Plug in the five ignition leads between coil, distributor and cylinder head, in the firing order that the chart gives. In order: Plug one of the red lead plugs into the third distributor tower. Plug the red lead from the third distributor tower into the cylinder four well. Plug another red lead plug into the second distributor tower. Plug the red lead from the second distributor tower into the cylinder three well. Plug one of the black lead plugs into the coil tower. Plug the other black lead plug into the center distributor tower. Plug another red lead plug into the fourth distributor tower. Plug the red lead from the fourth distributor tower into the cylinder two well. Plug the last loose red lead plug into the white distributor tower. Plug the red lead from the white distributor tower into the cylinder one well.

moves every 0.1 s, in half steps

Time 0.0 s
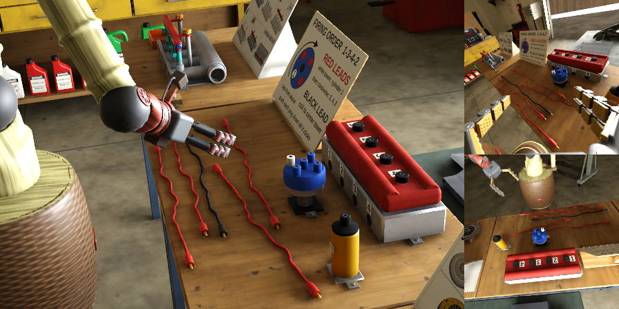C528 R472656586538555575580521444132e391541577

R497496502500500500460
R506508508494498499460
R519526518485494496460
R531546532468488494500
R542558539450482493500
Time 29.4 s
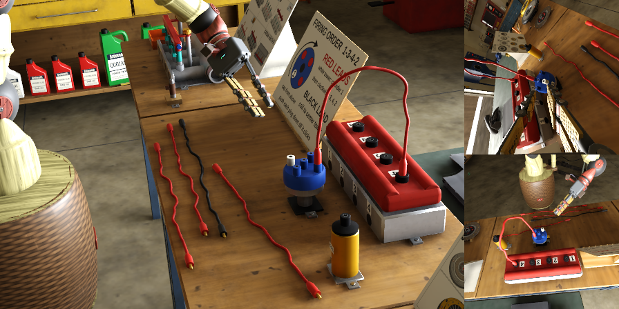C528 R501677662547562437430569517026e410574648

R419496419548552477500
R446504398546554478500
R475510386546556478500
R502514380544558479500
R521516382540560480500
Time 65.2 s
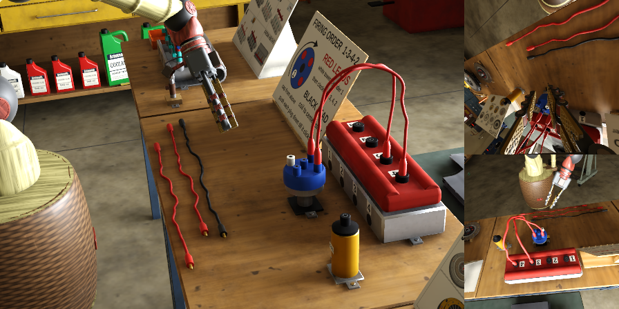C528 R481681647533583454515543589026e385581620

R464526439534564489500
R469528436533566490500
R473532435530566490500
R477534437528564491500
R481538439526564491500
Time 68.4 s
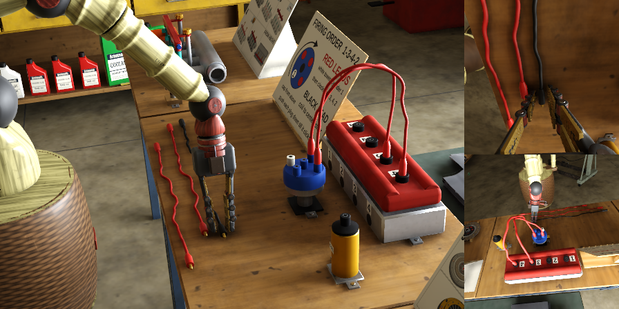C528 R477726611505597476598500521026e400587610

hold
R498500497500500500474
hold
hold
hold
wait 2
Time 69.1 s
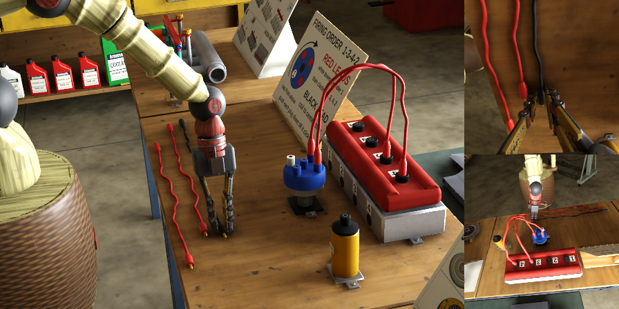C528 R477726611505597477598500521016e400587610

hold
hold
hold
hold
hold
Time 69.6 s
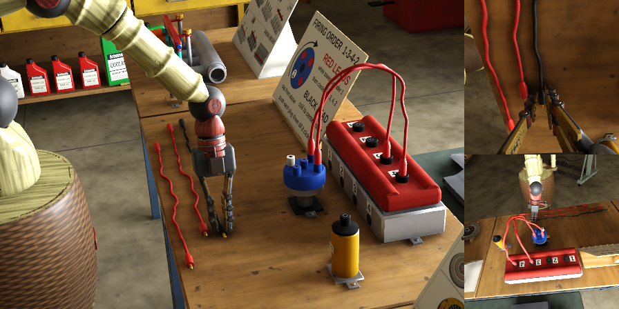C528 R477727611505597477598500521015e400587610

hold
R499480498
R500458497
R508436491508504494500
R515428484519510488500
R526428475530516483500
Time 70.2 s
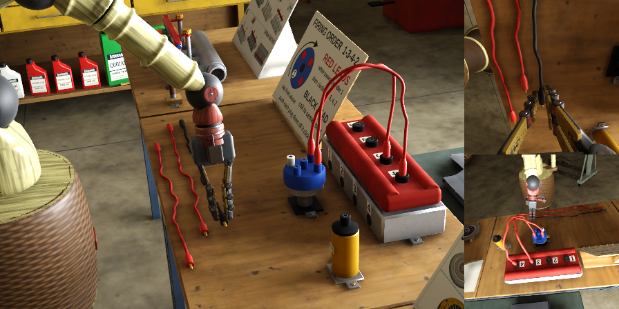C528 R479716610508598482598495518015e394581607

R535434466537520480500
R544444459542522476500
R549450455545524476500
R551456454544524479500
R552458453546522481500
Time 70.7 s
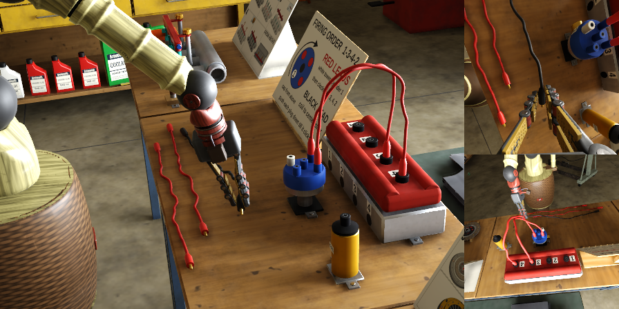C528 R490703600526595514596475493015e387575598

R553460455546522481500
R553460455548522481500
R552462456551520484500
R553462457551518484500
R553464457550518487500
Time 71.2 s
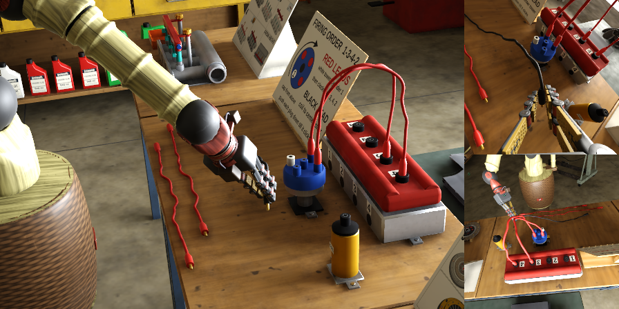C528 R504693589544577546589471465015e392582588

R553464457552518489500
R553462457553516490500
R554464459556512491500
R555468461554510492500
R555474461554510492500
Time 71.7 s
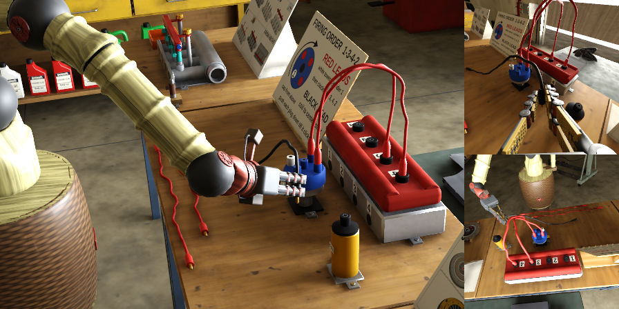C528 R518684577555547569582486444015e406593574

R560478457549508495500
R565484453542506496500
R564492459526504498500
R556500465512502499500
R542500476
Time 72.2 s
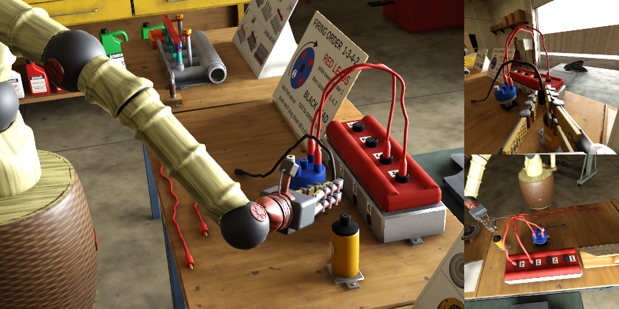C528 R535682565559524577579501439015e421607560

R528502484
R514502495
hold
hold
hold
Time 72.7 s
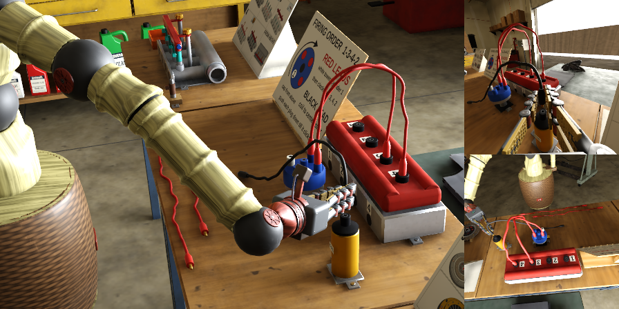C528 R539683563559524577579501439015e424610559

hold
R498496501
Re528464484
R498494504
Re526462485
